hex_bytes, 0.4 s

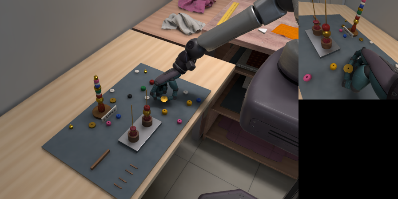R 54 722 758, 0 94 -35, -100 0 2, 12, tips 17 28 106, 17 65 108, 6 45 63, -10 42 56, -22 42 51. Base. Camera 1512, 0 68 73, 100 1 0

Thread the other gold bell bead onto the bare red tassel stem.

9417A57E28424BB623FFF800800800800800800800800800800800800800800800800800800
